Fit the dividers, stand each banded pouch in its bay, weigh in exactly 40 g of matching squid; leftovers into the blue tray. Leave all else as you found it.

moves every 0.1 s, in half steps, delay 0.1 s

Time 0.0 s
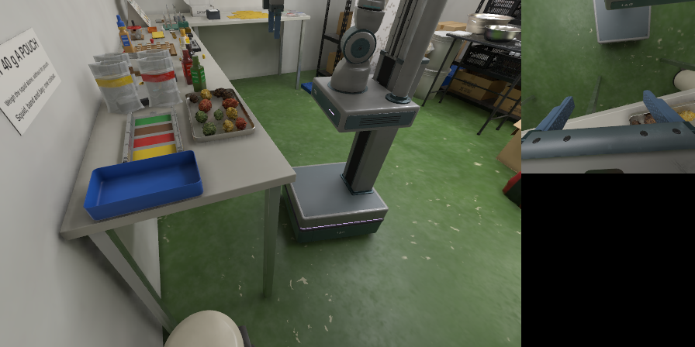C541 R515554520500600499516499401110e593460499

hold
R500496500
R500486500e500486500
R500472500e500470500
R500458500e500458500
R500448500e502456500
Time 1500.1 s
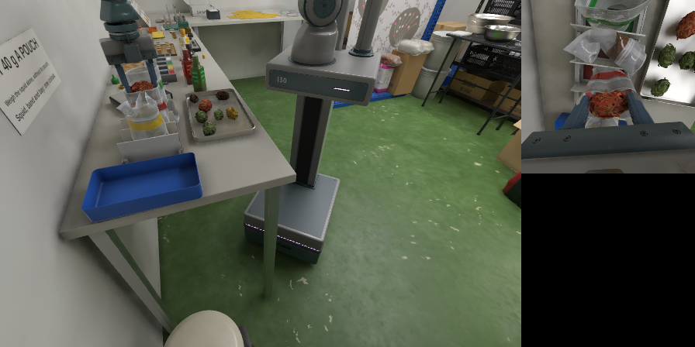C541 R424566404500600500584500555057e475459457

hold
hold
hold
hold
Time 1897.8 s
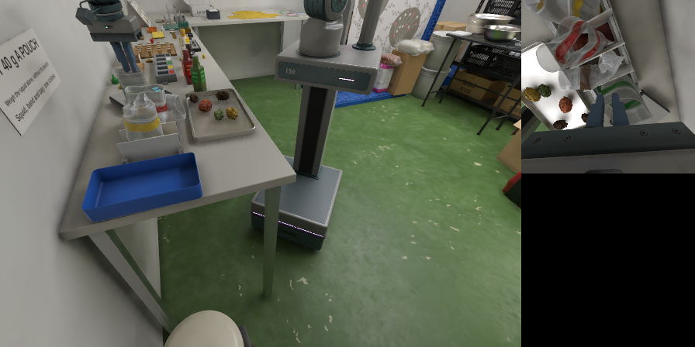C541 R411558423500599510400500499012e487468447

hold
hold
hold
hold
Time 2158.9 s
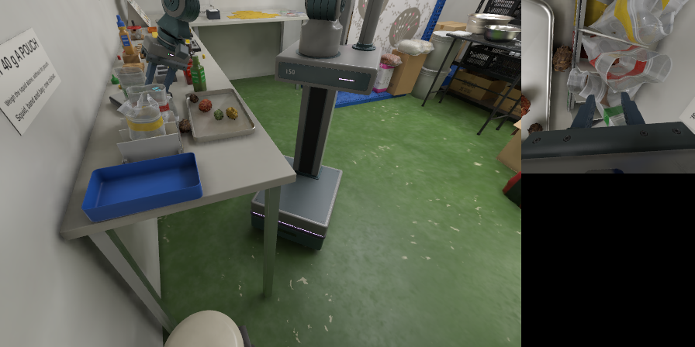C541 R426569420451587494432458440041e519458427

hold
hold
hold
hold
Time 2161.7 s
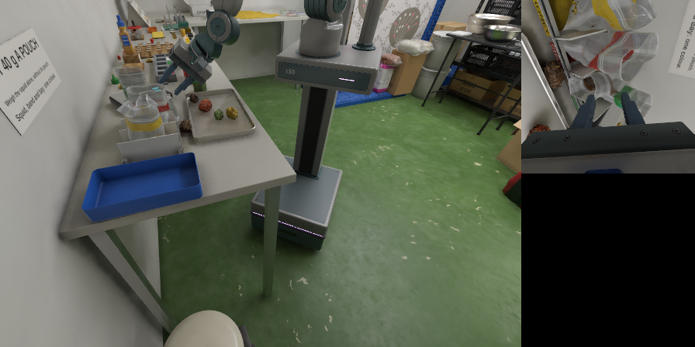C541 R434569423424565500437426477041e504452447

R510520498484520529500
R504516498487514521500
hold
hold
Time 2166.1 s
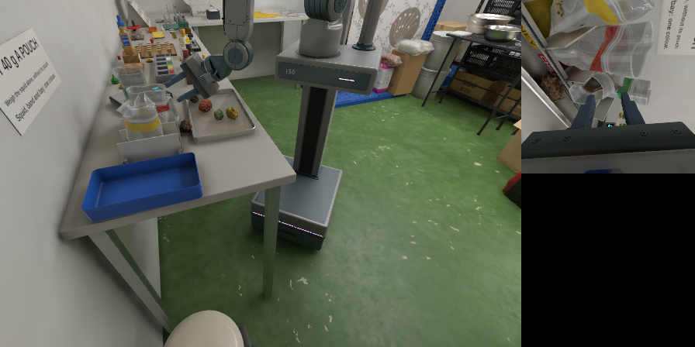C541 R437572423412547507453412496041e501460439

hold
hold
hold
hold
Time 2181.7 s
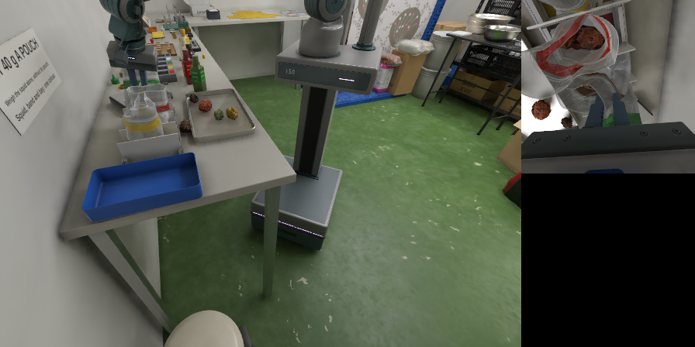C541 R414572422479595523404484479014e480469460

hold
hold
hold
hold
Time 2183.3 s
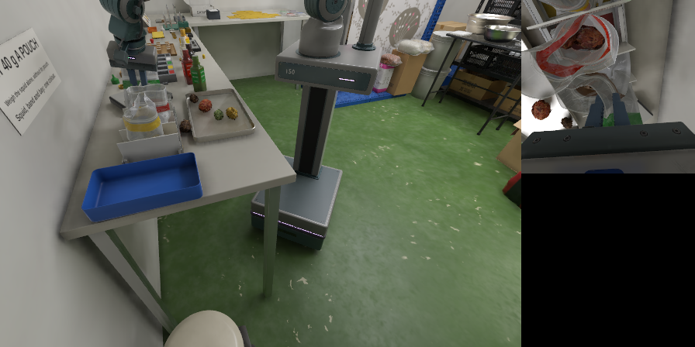C541 R414572422479595523404484479014e480469460

hold
hold
hold
hold
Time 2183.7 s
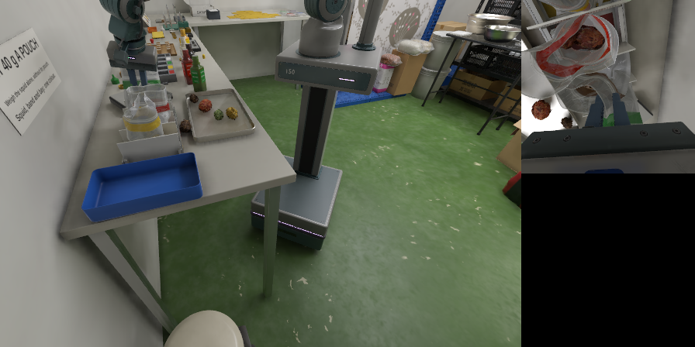C541 R414572422479595523404484479014e480469460

hold
hold
hold
hold
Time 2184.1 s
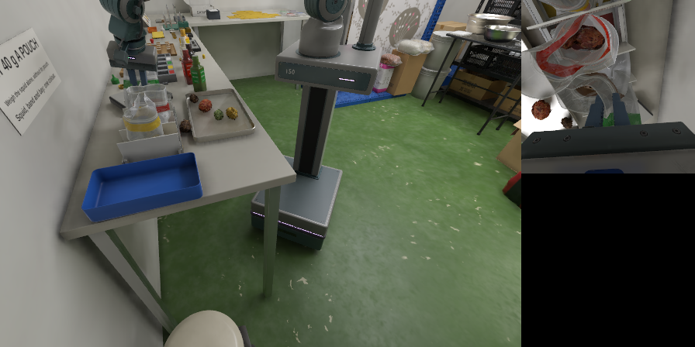C541 R414572422479595523404484479014e480469460

hold
hold
hold
hold
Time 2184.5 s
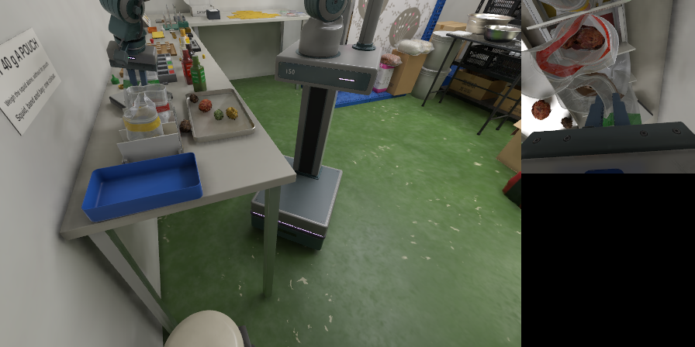C541 R414572422479595523404484479014e480469460

hold
hold
hold
hold
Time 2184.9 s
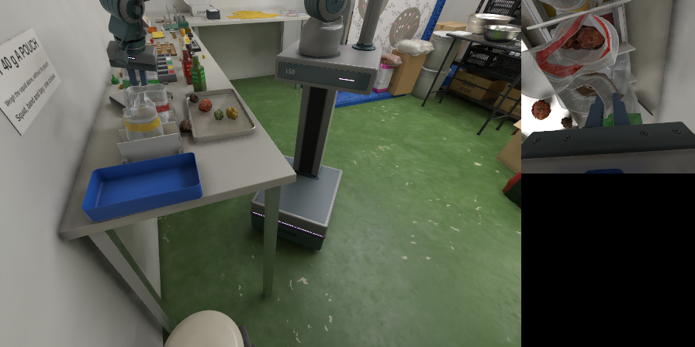C541 R414572422479595523404484479014e480469460

hold
hold
hold
Re492504512
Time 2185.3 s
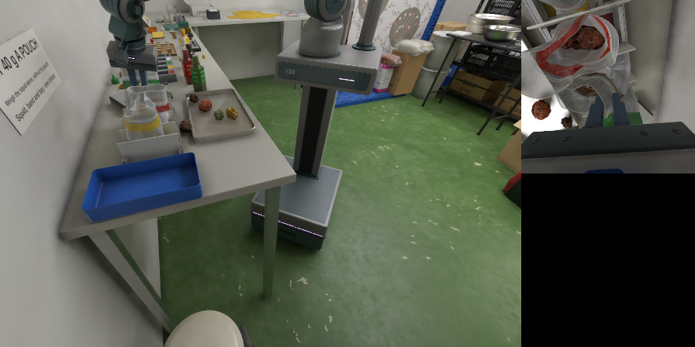C541 R414572422479595523404484479014e480469460

Re481512532
Re472522545
R499502503e469528549
Re469532549
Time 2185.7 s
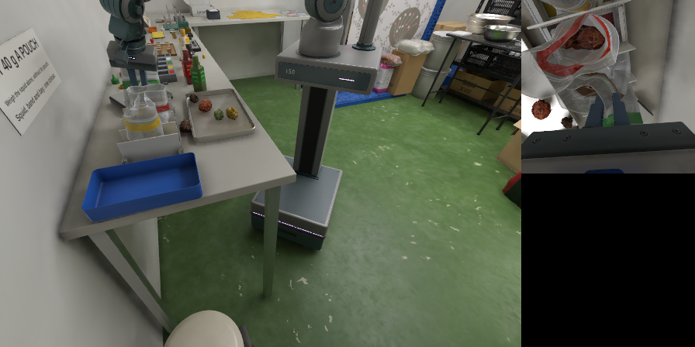C541 R414572422479595523404484478014e477472465

Re469536549
R501500502e469542549
R501500502499502498500e470546546
R501502502e471552543
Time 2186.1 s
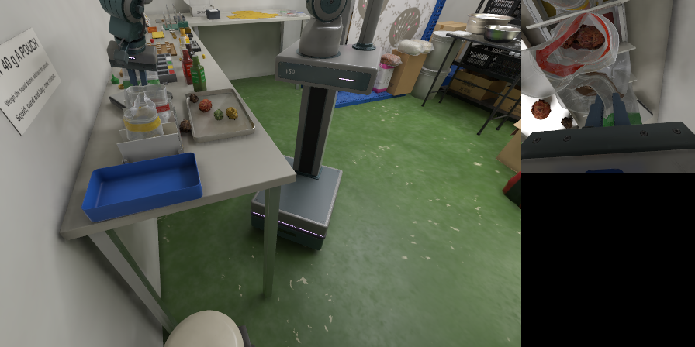C541 R414572422479595523404484478014e471479475

Re473558542
Re475562537
Re478562534
R499500503
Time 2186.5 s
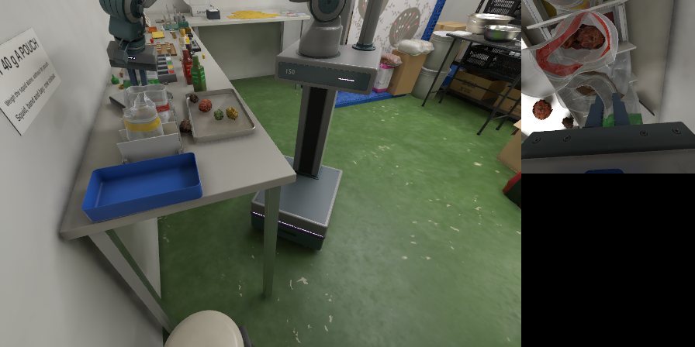C541 R414572422479595523404484479014e465490484

Re493522509
hold
hold
hold
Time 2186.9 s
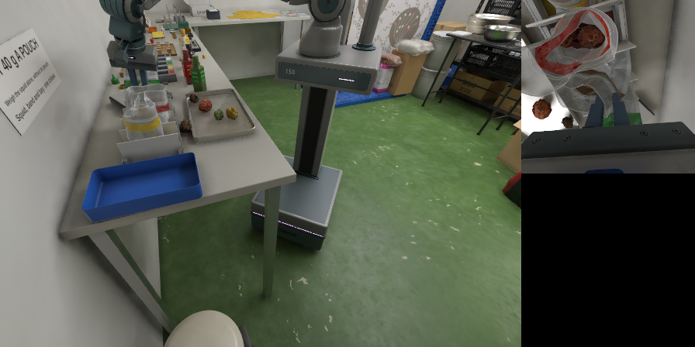C541 R414571423479595523404484478014e463496487

hold
hold
hold
hold
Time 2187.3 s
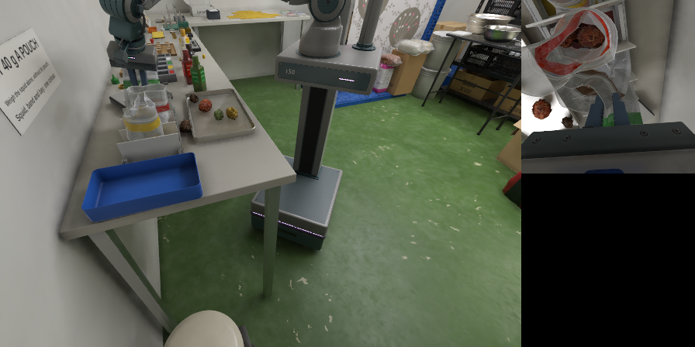C541 R414572423479595523404484478014e463496487

hold
hold
hold
hold
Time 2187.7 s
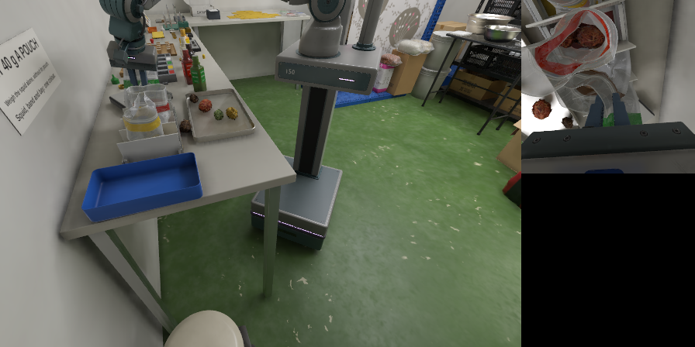C541 R414572423479595523404484478014e463496487

hold
hold
hold
hold
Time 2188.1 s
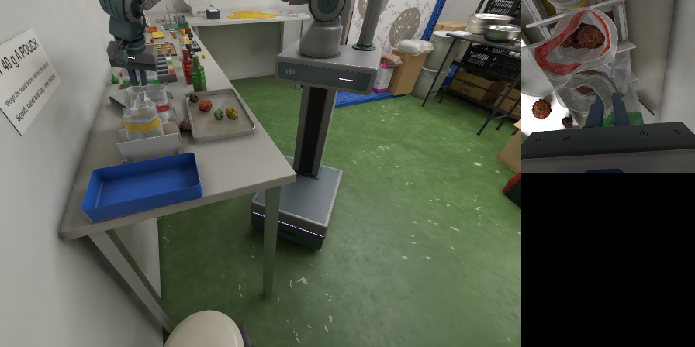C541 R414572423479595523404484478014e463496487

hold
hold
hold
hold
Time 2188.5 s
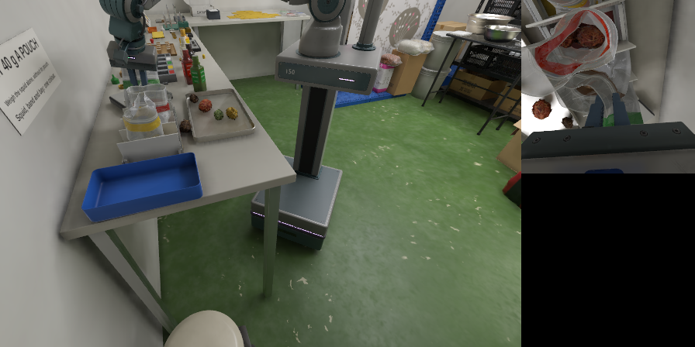C541 R414572423479595523404484478014e463496487

hold
hold
hold
hold
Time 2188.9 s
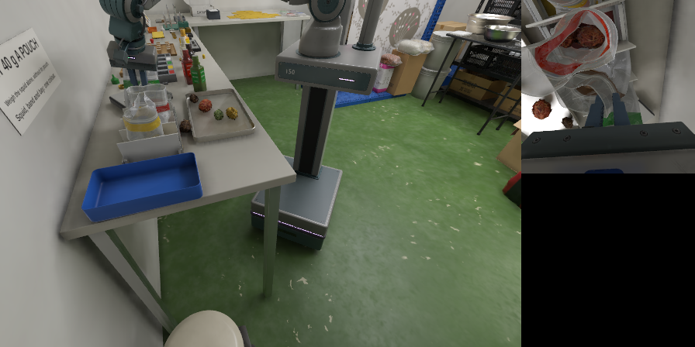C541 R414572423479595523404484478014e463496487

hold
hold
hold
hold
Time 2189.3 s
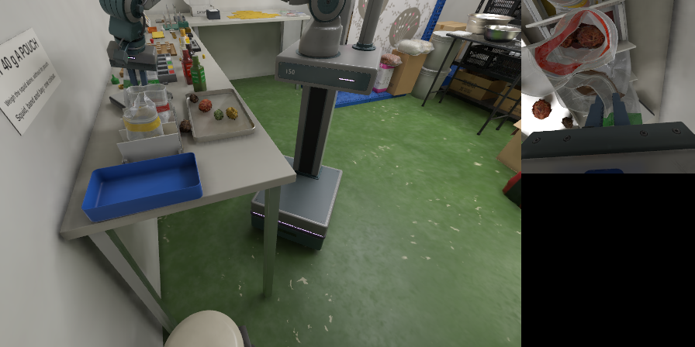C541 R414572423479595523404484478014e463496487

hold
hold
hold
hold
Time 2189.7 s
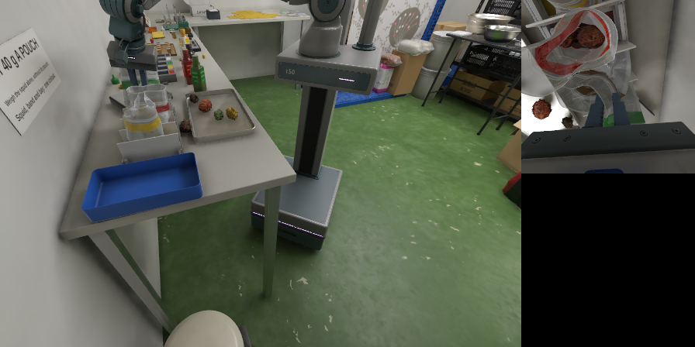C541 R414572423479595523404484478014e463496487

hold
hold
hold
hold
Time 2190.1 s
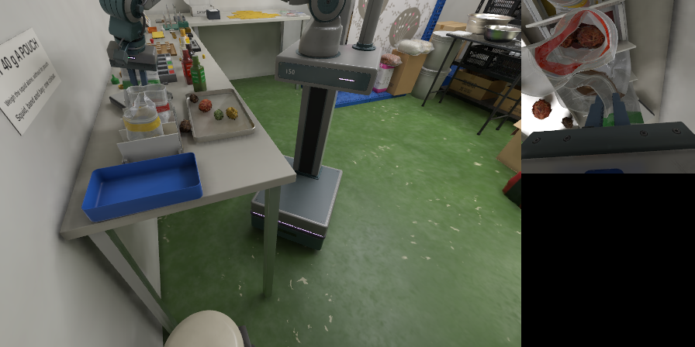C541 R414572423479595523404484478014e463496487

hold
hold
hold
hold
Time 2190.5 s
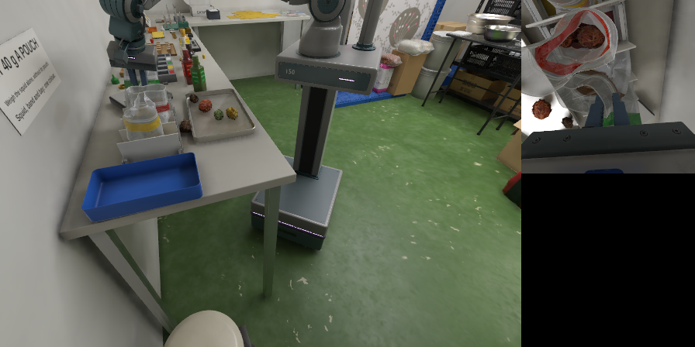C541 R414572423479595523404484478014e463496487

hold
hold
hold
hold
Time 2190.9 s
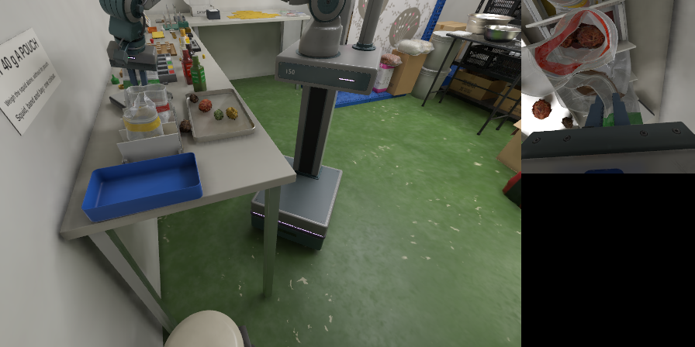C541 R414572423479595523404484478014e463496487

hold
hold
hold
hold
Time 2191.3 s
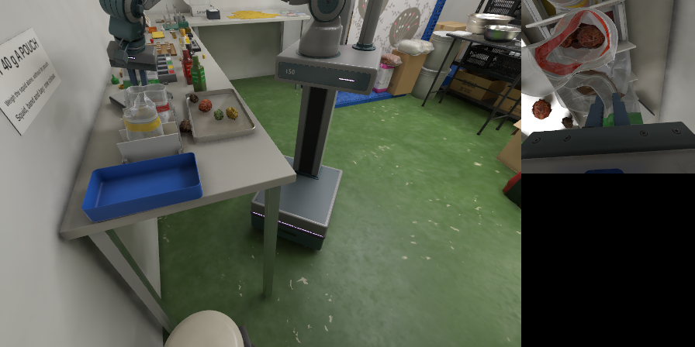C541 R414572423479595523404484478014e463496487

hold
hold
hold
hold
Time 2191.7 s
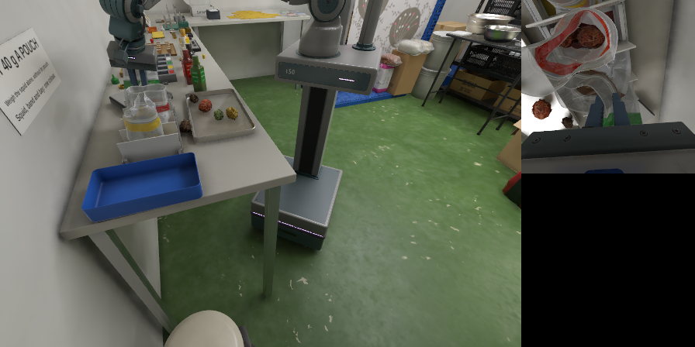C541 R414572423479595523404484478014e463496487

hold
hold
hold
hold
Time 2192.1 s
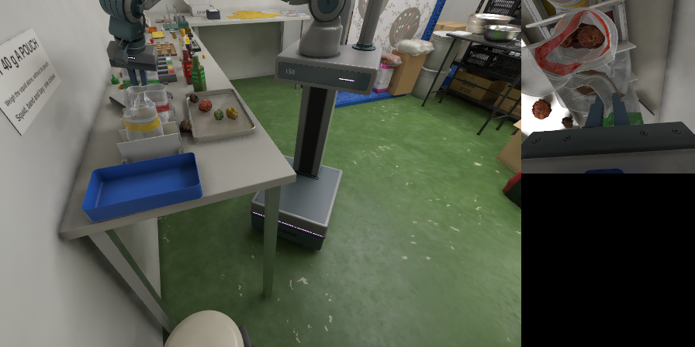C541 R414572423479595523404484478014e463496487

hold
hold
hold
hold
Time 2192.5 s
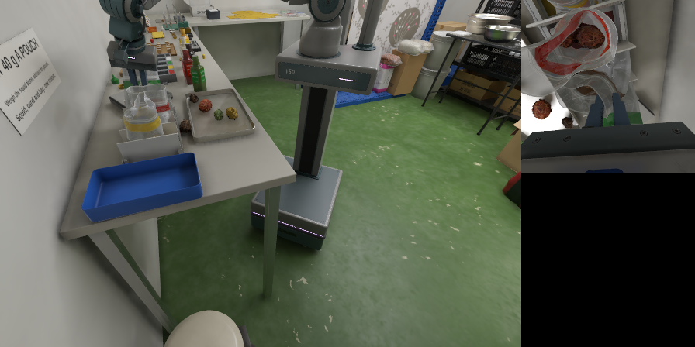C541 R414572423479595523404484478014e463496487

hold
hold
hold
hold
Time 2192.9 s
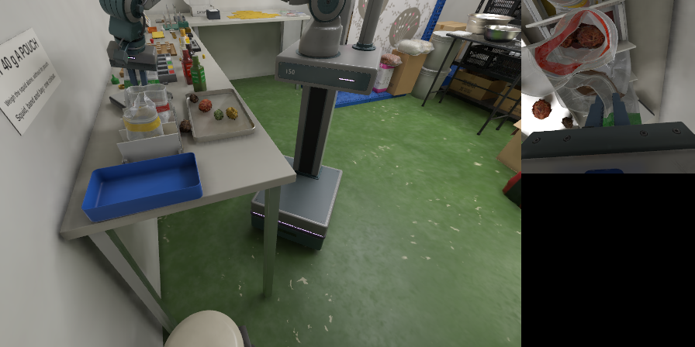C541 R414572423479595523404484478014e463496487

hold
hold
hold
hold
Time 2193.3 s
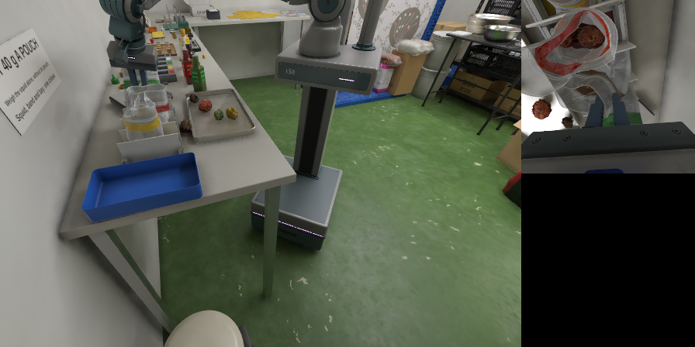C541 R414572423479595523404484478014e463496487

hold
hold
hold
hold
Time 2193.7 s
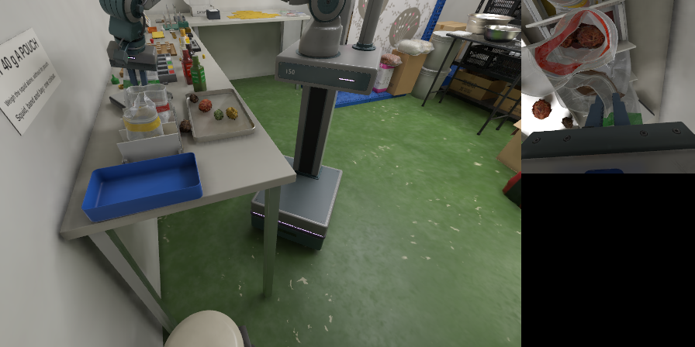C541 R414572423479595523404484478014e463496487

hold
hold
hold
hold
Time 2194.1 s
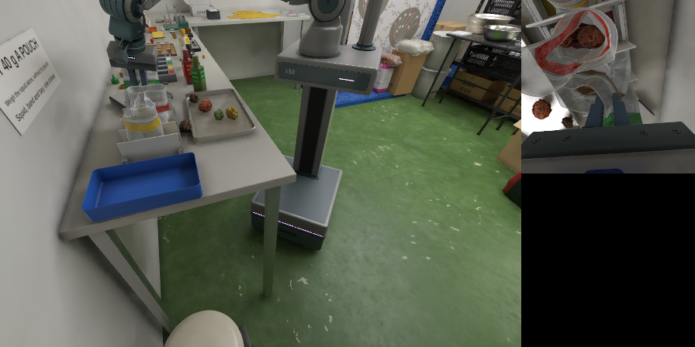C541 R414572423479595523404484478014e463496487

hold
hold
hold
hold
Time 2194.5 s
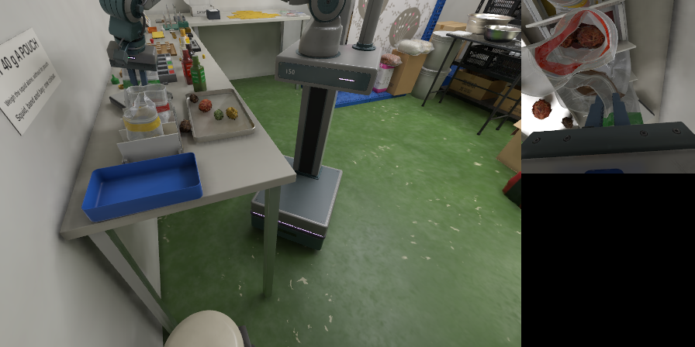C541 R414572423479595523404484478014e463496487

hold
hold
hold
hold
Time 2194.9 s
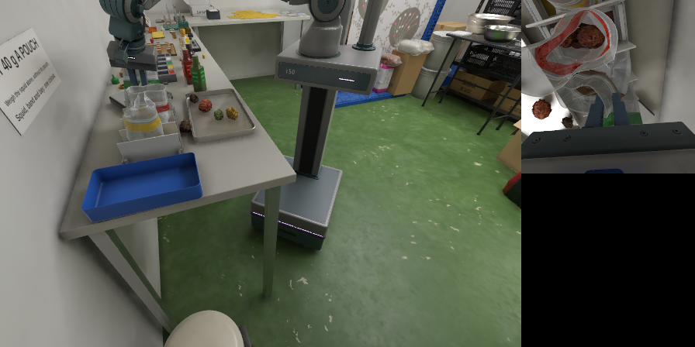C541 R414572423479595523404484478014e463496487

hold
hold
hold
hold
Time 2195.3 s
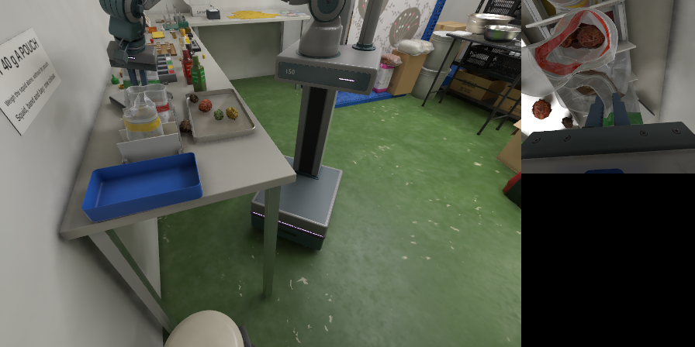C541 R414572423479595523404484478014e463496487

hold
hold
hold
hold
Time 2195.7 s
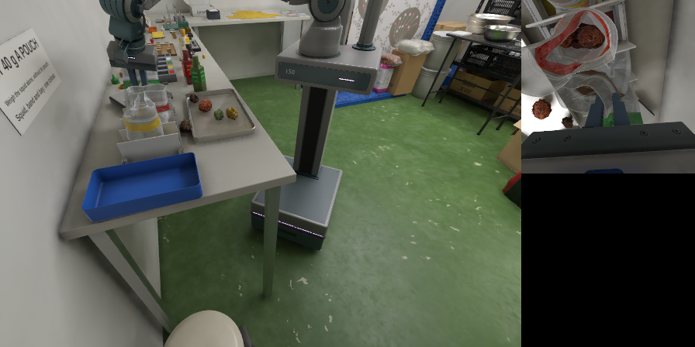C541 R414572423479595523404484478014e463496487

hold
hold
hold
hold
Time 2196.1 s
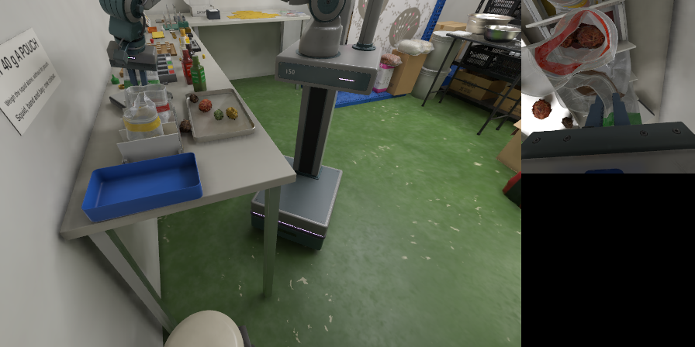C541 R414572423479595523404484478014e463496487

hold
R498502501500500500509
R493504503500500500516
R489508505502500499500
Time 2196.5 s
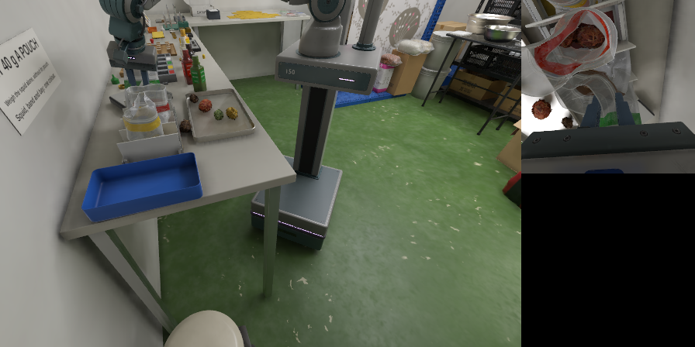C541 R414572423479595523404484478029e463496486

R487510506505500498505
R487512506505500498500
R488514507505500498500
R490512507503500497500
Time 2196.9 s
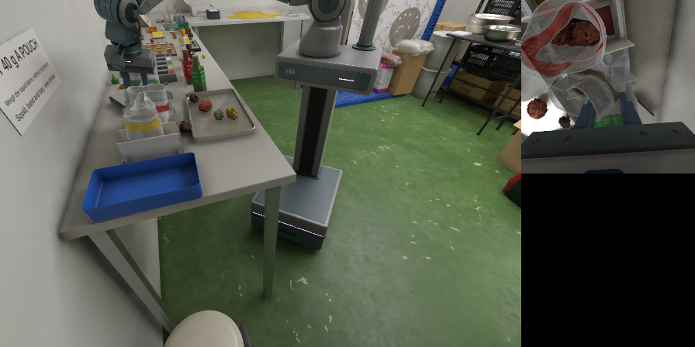C541 R411574424481595526403486478035e463498485

R495510502502500495492
R497506499504500494500
R502504499503500492490
R502500499504500489500
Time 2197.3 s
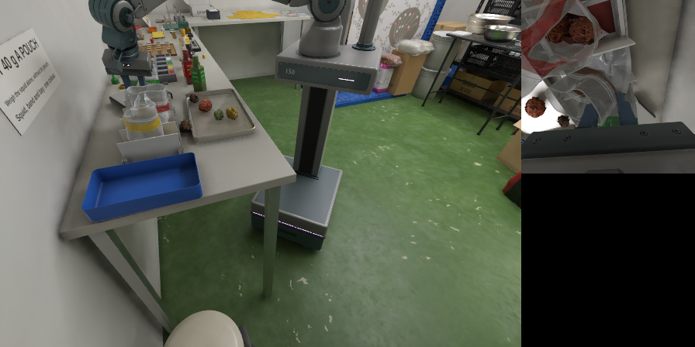C541 R410576424484595528403490478020e462500482

R501500502505500487490
R502500499505500487490
R504500498505500487504
hold
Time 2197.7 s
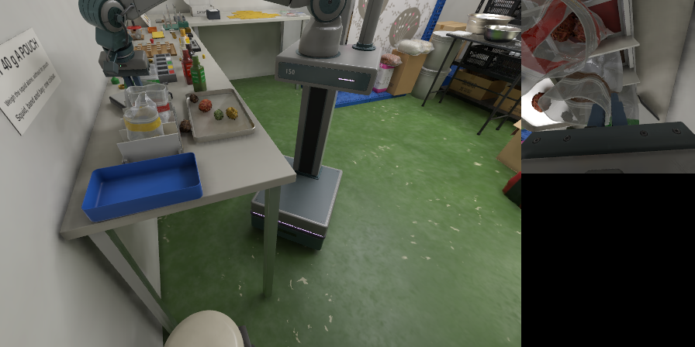C541 R410576424493595531403500478009e462502478

R502500499
hold
hold
hold
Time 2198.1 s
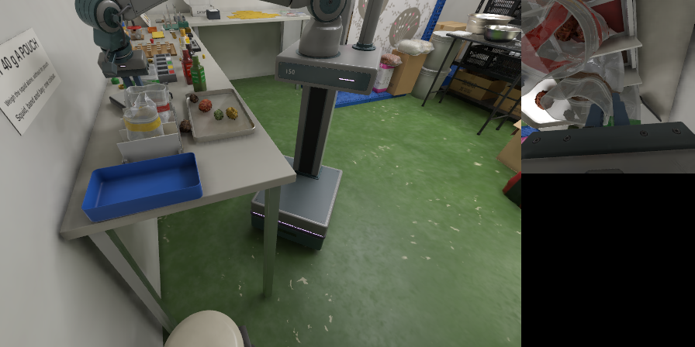C541 R411576424495595532403502478013e462503477

hold
hold
hold
hold
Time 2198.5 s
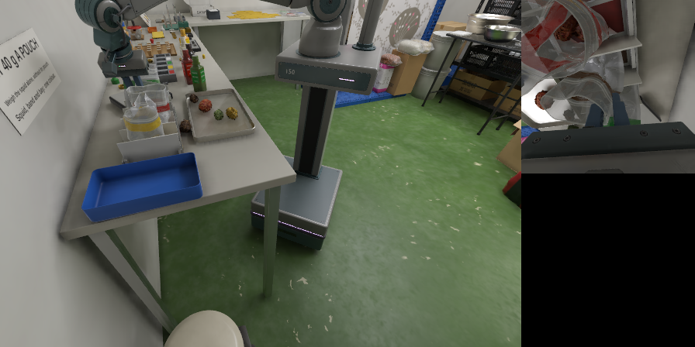C541 R410576424495595532403502478013e462503477

hold
hold
hold
hold
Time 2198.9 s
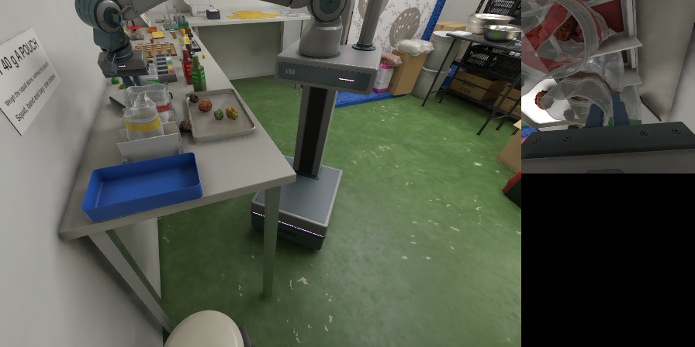C541 R410576424495595532403502478013e462503477

hold
hold
hold
hold
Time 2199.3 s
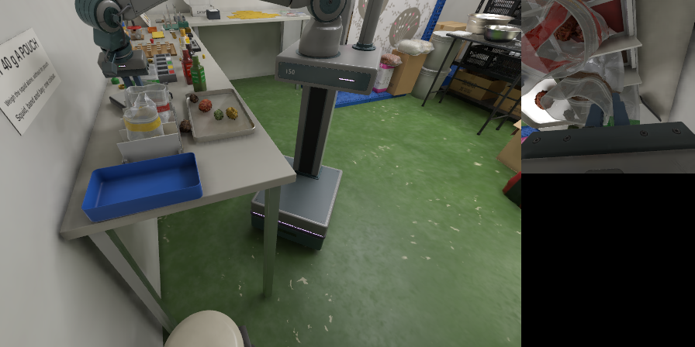C541 R410576424495595532403502478013e462503477

hold
hold
hold
hold
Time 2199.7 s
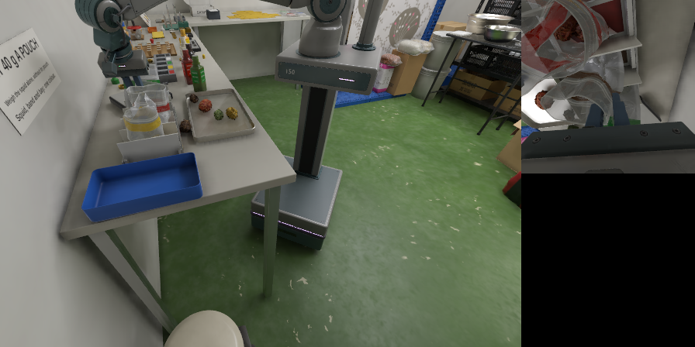C541 R410576424495595532403502478013e462503477

hold
hold
hold
hold
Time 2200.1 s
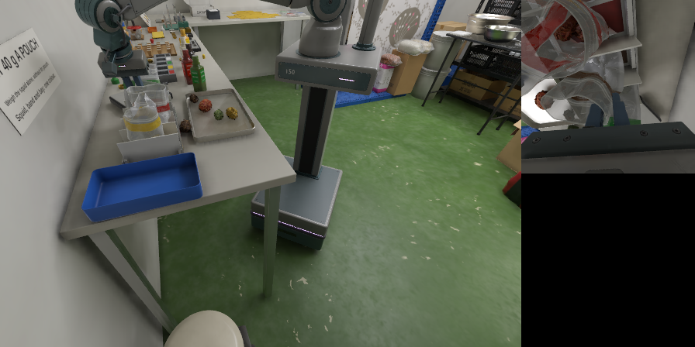C541 R410576424495595532403502478013e462503477

hold
hold
hold
hold
